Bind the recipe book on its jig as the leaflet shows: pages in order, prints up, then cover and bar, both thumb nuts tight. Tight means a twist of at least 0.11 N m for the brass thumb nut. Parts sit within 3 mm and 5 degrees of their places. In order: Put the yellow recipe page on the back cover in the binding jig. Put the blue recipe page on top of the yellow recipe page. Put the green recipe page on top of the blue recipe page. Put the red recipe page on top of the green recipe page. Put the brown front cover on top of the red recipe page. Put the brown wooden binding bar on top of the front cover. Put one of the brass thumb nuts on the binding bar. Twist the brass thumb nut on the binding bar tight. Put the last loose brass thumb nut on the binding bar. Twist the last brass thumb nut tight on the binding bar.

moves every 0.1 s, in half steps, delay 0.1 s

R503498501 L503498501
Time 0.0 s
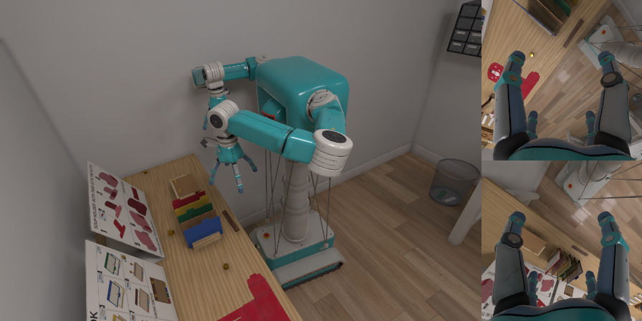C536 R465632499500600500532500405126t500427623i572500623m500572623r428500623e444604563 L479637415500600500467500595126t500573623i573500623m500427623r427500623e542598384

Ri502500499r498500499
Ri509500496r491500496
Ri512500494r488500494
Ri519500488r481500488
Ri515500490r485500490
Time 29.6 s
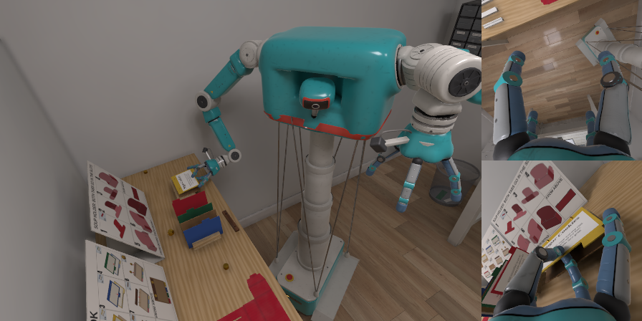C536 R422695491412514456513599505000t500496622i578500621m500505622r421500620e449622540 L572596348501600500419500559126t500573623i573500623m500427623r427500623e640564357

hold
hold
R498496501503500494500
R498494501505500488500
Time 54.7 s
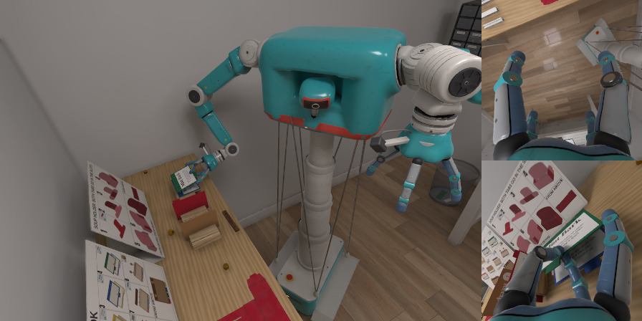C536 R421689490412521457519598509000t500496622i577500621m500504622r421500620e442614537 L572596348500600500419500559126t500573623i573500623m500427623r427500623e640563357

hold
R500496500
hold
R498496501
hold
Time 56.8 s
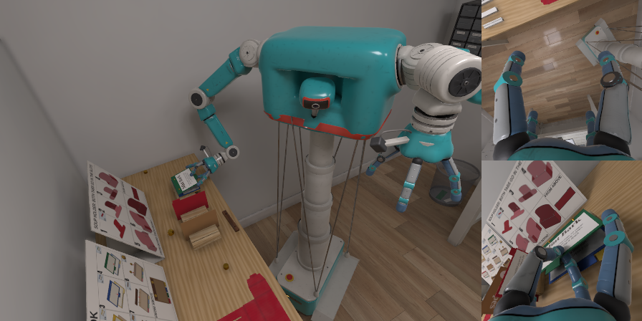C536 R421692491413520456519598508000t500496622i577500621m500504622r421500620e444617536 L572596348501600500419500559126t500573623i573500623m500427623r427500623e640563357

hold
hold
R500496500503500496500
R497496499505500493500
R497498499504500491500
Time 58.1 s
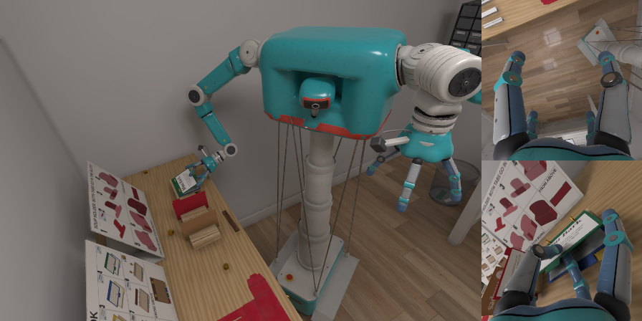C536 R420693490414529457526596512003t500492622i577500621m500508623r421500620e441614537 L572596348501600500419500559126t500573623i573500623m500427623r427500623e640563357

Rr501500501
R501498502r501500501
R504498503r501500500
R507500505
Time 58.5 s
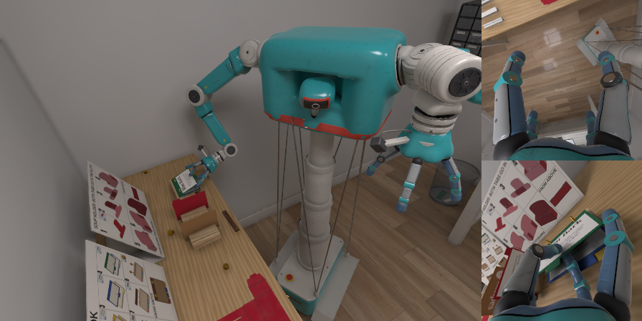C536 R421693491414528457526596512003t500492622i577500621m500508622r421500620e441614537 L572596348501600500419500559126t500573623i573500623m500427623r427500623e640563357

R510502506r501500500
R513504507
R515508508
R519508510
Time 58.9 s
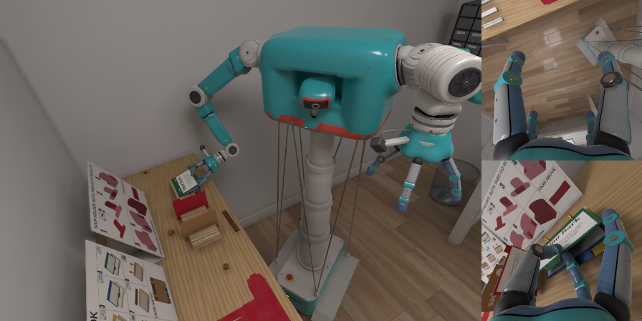C536 R423694492414528457526596512003t500492622i577500621m500509622r422500620e443615537 L572596348501600500419500559126t500573623i573500623m500427623r427500623e640563357

R519506510
R519506510
R519506510
R517502511
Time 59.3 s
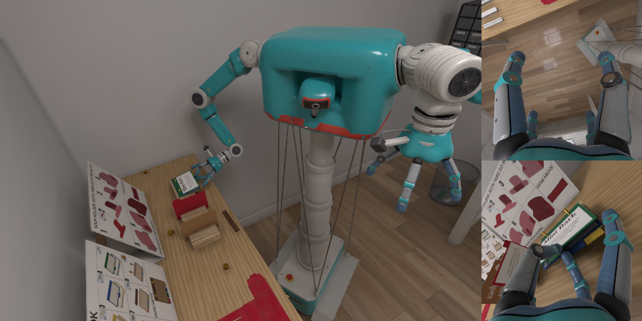C536 R427696494414529457526596512003t500492622i577500621m500509622r422500620e445618538 L572596348501600500419500559126t500573623i573500623m500427623r427500623e640563357

R516498509i502500499m500501501r497500499
Rt500499500i509500495r492500496
Ri512500493m500502501r489500494
Rt500498500i511500493r489500493
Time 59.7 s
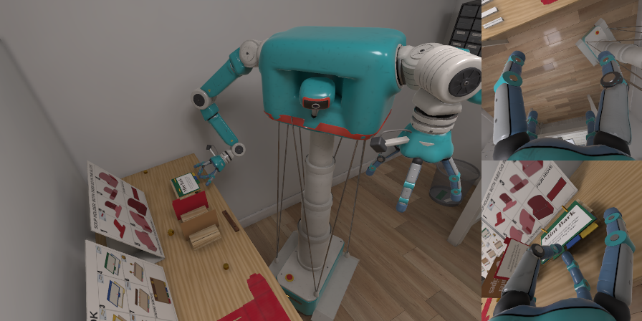C536 R429696495414528457526596512005t500491622i584500617m500510623r415500617e445618538 L572596348500600500419500559126t500573623i573500623m500427623r427500623e640563357

Ri509500494r491500493
Rt500497501i507500495m500503500
R501492497497506495500i505500496r497500497
R501484493495514487500i504500496m500502500r494500495
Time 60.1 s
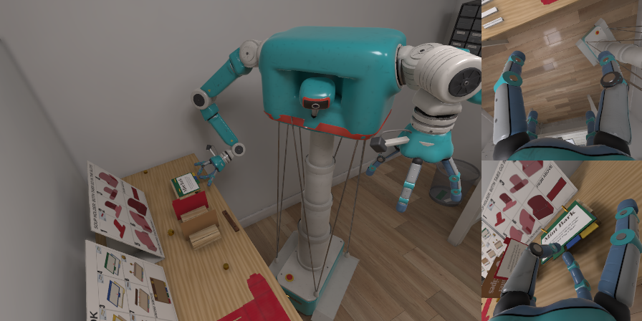C536 R429696495414529458528596511010t500488623i593500611m500512623r409500613e445618539 L572596348501600500419500559126t500573623i573500623m500427623r427500623e640563357

R499478485492524477500t500499500e481478494
R497476477490532469500
R498472470490536464500i502500499r498500498
R496470463488536464500
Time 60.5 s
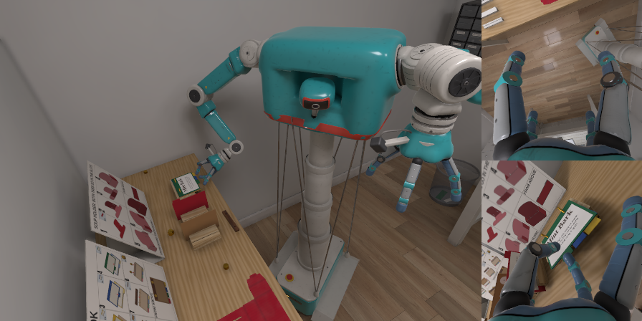C536 R429691490415545474548588496012t500487623i596500608m500513623r404500609e441613538 L572596348501600500419500559126t500573623i573500623m500427623r427500623e640564357

R495468455488536464500i500500501
R495466448490536464500i499500501r498500498
R495466439490536464500
R493466436488536465500
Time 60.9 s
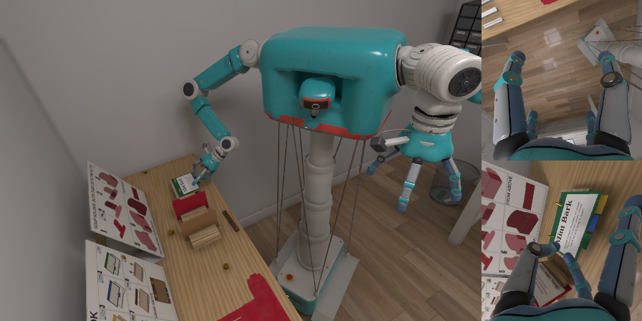C536 R428685480425566491565571473012t500487623i596500609m500513623r405500610e437607534 L572596348500600500419500559126t500573623i573500623m500427623r427500623e640564357

R494468433488536464500i501500499
R494470433489536463500r498500498
R494470433489538463500
R493472436489538463500
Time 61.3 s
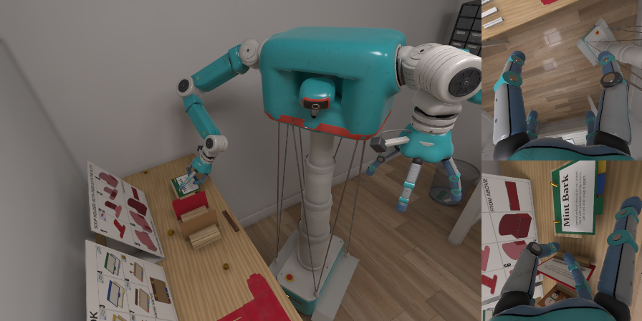C536 R427679465445583501571548448012t500487623i595500610m500513623r405500610e434604526 L572596348500600500419500559126t500573623i573500623m500427623r427500623e640564357

R493476440489536463500
R494478446488536464500e494490467
R495482455488536464500
R496488462488536464500
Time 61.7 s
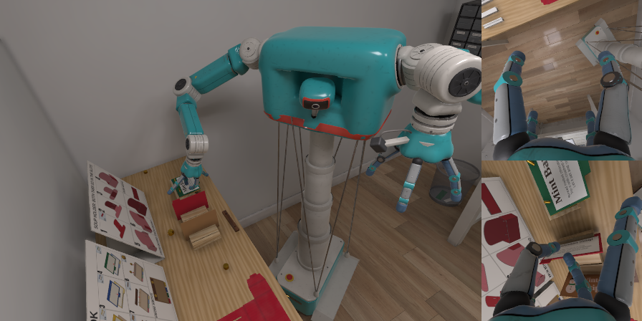C536 R426675453470595505563523426012t500487623i595500610m500513623r405500610e432602519 L572596347500600500419500559126t500573623i573500623m500427623r427500623e640564357

R496496471490536464500
R496500480489534467500
R498502488490528473500
R501502493494518480500
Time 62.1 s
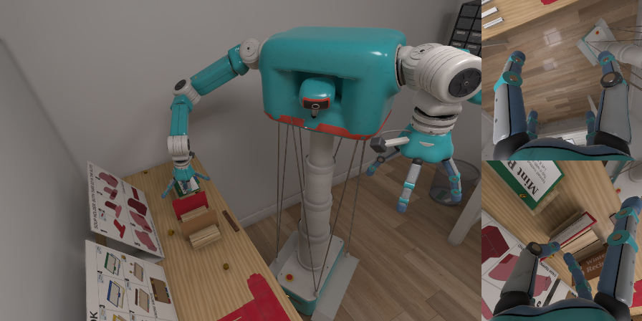C536 R426675448495600501546503411012t500487623i595500610m500513623r405500610e433604518 L572596347501600500419500559126t500573623i573500623m500427623r427500623e640564357

R501500497497508490500
hold
hold
hold
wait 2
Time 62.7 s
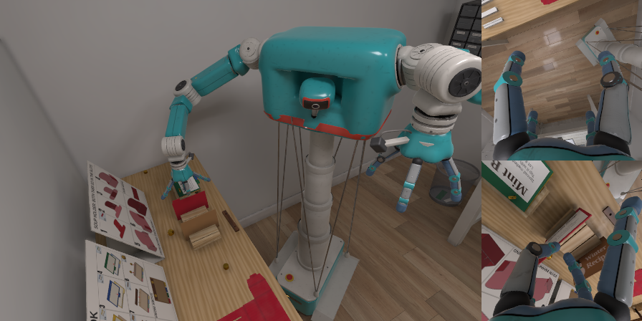C536 R426676447499600500543500410012t500487623i595500610m500513623r405500610e433604517 L572596347501600500419500559126t500573623i573500623m500427623r427500623e640564357

R501498502
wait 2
R501514502
R499532503
R499538503499500498500
R501534502t500504500m500496500r498500498
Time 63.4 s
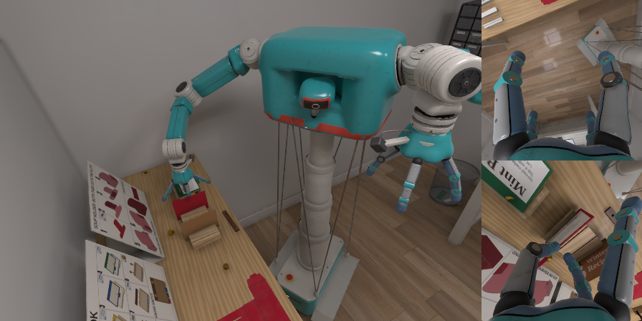C536 R425680447499600500543500410012t500487623i595500610m500513623r405500610e435607517 L572596347500600500419500559126t500573623i573500623m500427623r427500623e640564357

R501526502t500505500m500495500
R501516502t500505500m500495500
R501506502t500505500m500494500
R503500501t500505500m500494500r498500498
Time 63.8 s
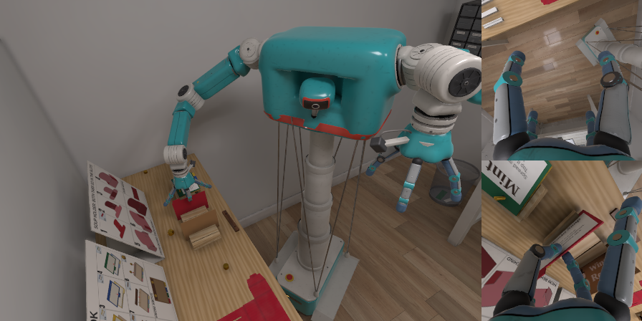C536 R425686447500600499543499410002t500492623i595500610m500508623r406500610e436609516 L572596347501600500419500559126t500573623i573500623m500427623r427500623e640564357

Rt500503498m500495497
Rt500513491i499500500m500481486r501500500
R501492502t500522482i497500502m500469472r502500502
R501466502t500525478i495500504m500466466r504500504
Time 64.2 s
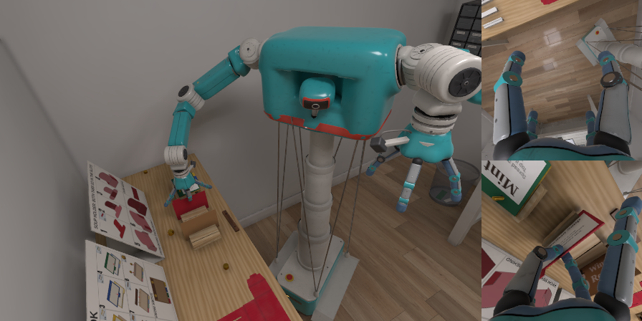C536 R425686447500600499543499410000t500495622i593500611m500505622r407500612e436609516 L572596347501600500419500559126t500573623i573500623m500427623r427500623e640564357

R498436501t500524480i495500504r505500503
R499432503501494506500i497500502m500467468r505500503
R501442506505488513500i498500501r506500504
R502456512509478525500i498500501r506500503
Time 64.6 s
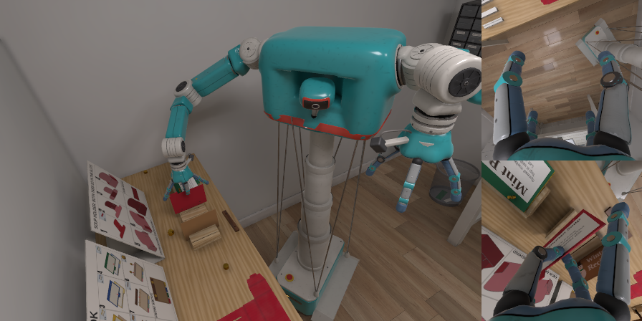C536 R425674448497600500546501411000t500496621i586500617m500505622r413500616e433603518 L572596348501600500419500559126t500573623i573500623m500427623r427500623e640564357

R500466518511470533500i496500502r506500503
R501476527512464536500i495500503r506500503
R500482534512464536500i495500503r505500503
R499490541511464537500i495500503
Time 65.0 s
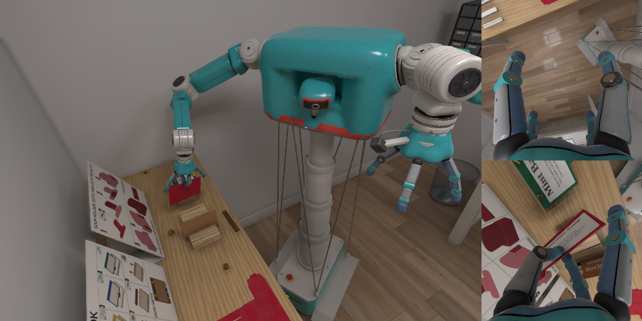C536 R425668452472596505562522425000t500496621i582500619m500505622r420500619e431599520 L572596347501600500419500559126t500573623i573500623m500427623r427500623e640564357

R500496547512464539500r505500502
R499500555513464538500
R498504560512464536500
R497510563512464536500
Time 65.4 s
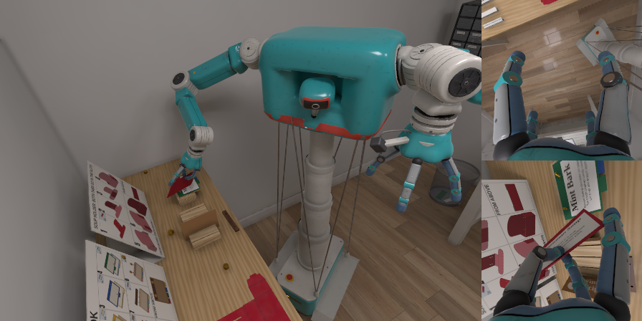C536 R424668463445584502570547446000t500496621i579500621m500505622r421500620e431597527 L572596347501600500419500559126t500573623i573500623m500427623r427500623e640564357

R495512564512466539500
R497514563512466539500
R497516563512464536500
R497520558512464536500
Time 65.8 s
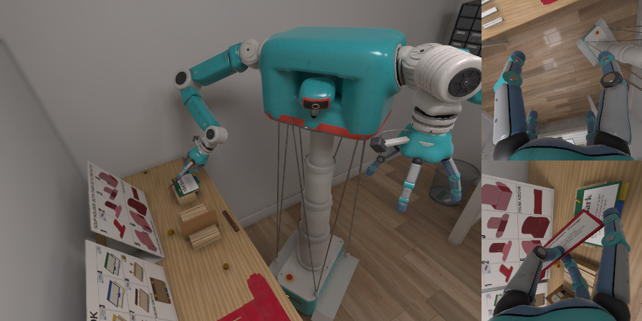C536 R422671476425565493564570470000t500496621i579500621m500505622r421500620e433598535 L572596348501600500419500559126t500573623i573500623m500427623r427500623e640564357

R496524552512464539500
R498528544512464539500
R499532537512464539500
R498536530511464537500e517534502
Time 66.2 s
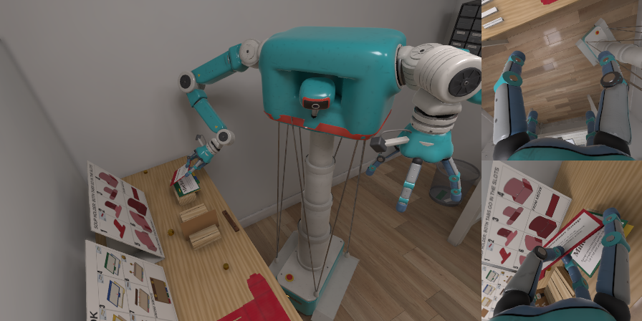C536 R421676486413544476547588493000t500496621i579500621m500505622r421500620e437603540 L572596348500600500419500559126t500573623i573500623m500427623r427500623e640564357

R500542525512466535500e518538495
R500548518508472528500
R501550511506482520500
R501530506503492510500
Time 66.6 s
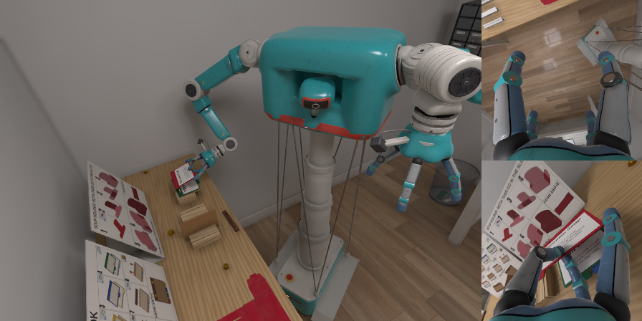C536 R421686490412526459525597508000t500496621i579500621m500505622r421500620e441612539 L572596348500600500419500559126t500573623i573500623m500427623r427500623e640564357

R501508502
hold
hold
hold
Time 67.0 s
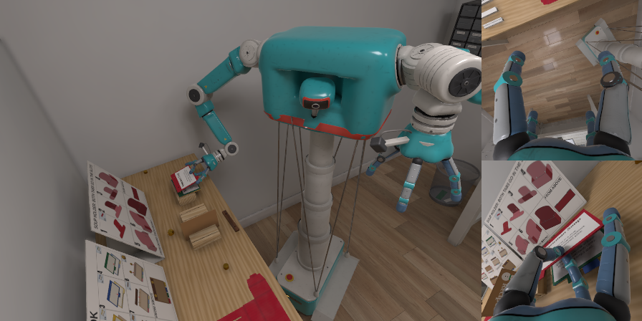C536 R421689491413524458522597510000t500496621i579500621m500505622r421500620e442613538 L572596348501600500419500559126t500573623i573500623m500427623r427500623e640563357

hold
hold
R500496500
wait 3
R501500502500498500500
R501504502
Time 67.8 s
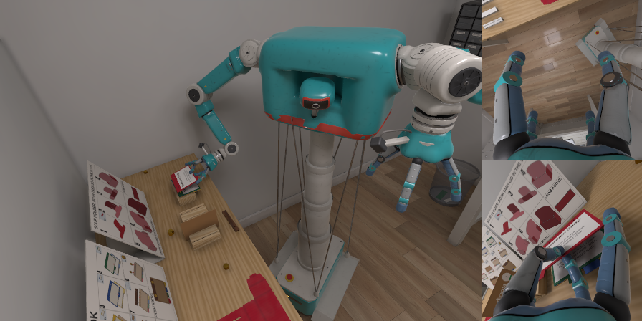C536 R421689490413524457522597510000t500496621i579500621m500505622r421500620e442613538 L572596348500600500419500559126t500573623i573500623m500427623r427500623e640563357

R501506502499498503500
R501504502
R501504502498498501500
R501506502
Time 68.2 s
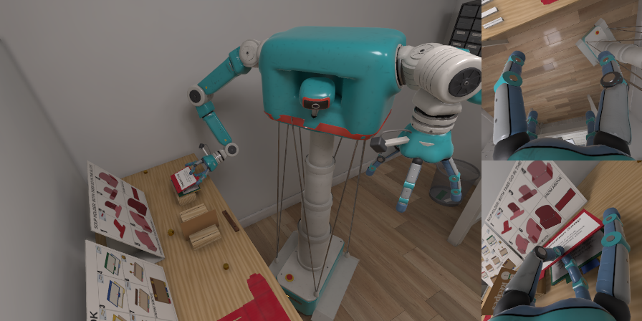C536 R421690491413523456521597509000t500496621i579500621m500505622r421500620e442614538 L572596348501600500419500559126t500573623i573500623m500427623r427500623e640563357

R501506502
R500504500
R500502500
R501502502
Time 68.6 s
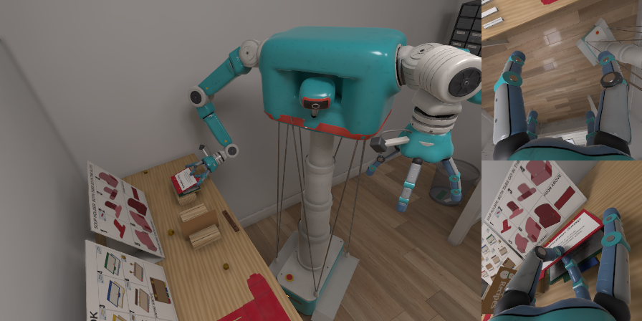C536 R421692491413523456521597509000t500496621i579500621m500505622r421500620e443616538 L572596348501600500419500559126t500573623i573500623m500427623r427500623e640564357

hold
Rt500523481m500466467r502500502
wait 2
R497496499503500494500
R496496497508500489500t500518487i499500500m500472477r503500501
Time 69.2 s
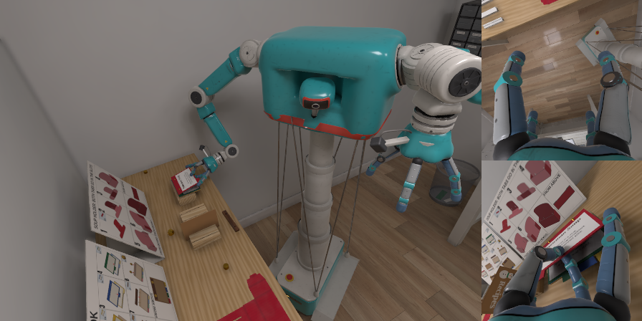C536 R421692491413523456521597509000t500496621i579500621m500505622r419500620e443615538 L572596348501600500419500559126t500573623i573500623m500427623r427500623e640564357

R497498499504500491500t500507496i499500500m500489494r501500501
Rt500499500i501500500m500501500r499500500
R501498502t500498500i500500501m500502500r500500501
Rt500497499i500500501m500503499r501500500
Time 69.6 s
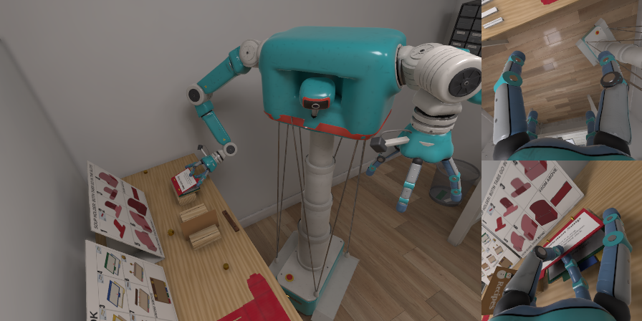C536 R420692490415529456527596512000t500494622i580500620m500507623r418500619e442613538 L572596348500600500419500559126t500573623i573500623m500427623r427500623e640564357

Rm500501499r503500501
Ri499500500r507500503
Rt500501500r503500501
Rt500501500r502500500
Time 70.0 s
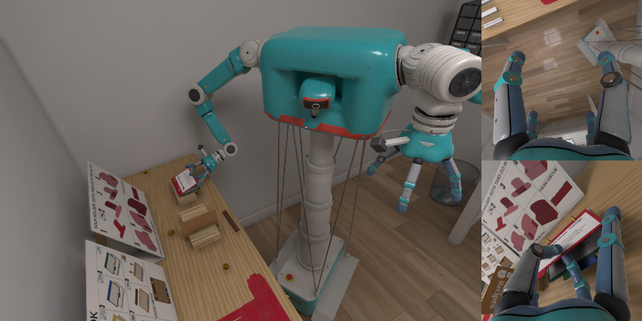C536 R421692490415529456527596512003t500492621i581500620m500508622r418500619e442613538 L572596348500600500419500559126t500573623i573500623m500427623r427500623e640563357

Rr502500500
R499498503i497500501r502500500
R503500505i498500500r502500499
R508502507i497500501
R513506507i499500499r502500498
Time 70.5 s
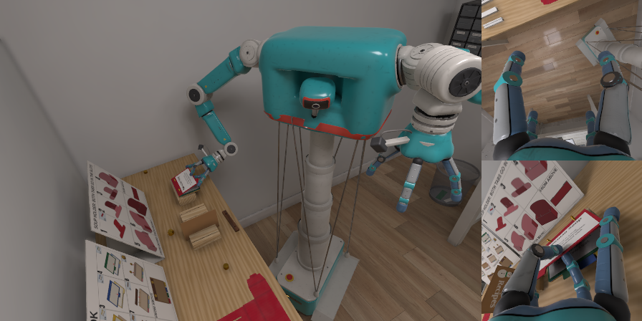C536 R421692491415529456526596512002t500493621i579500621m500508622r420500620e442614539 L572596348501600500419500559126t500573623i573500623m500427623r427500623e640564357

R515508508i501500499r499500499
R515506508
R515502508i501500500r499500501
R515500508r501500501
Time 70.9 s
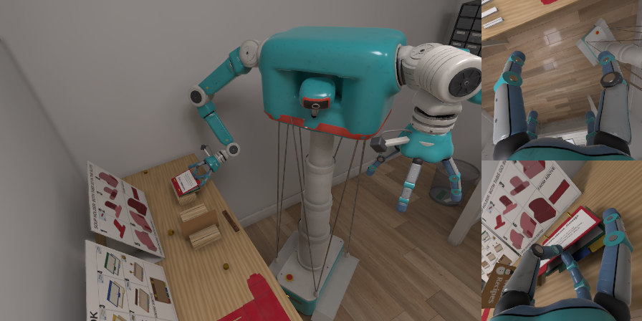C536 R424694492415529456526596512002t500493621i579500620m500508622r419500619e443616539 L572596348500600500419500559126t500573623i573500623m500427623r427500623e640564357

R515500508t500499501i506500497m500501501r495500498
Rt500497501i511500493m500502500r491500494
Ri513500491m500502501r489500493
Rt500498501i511500492r490500493
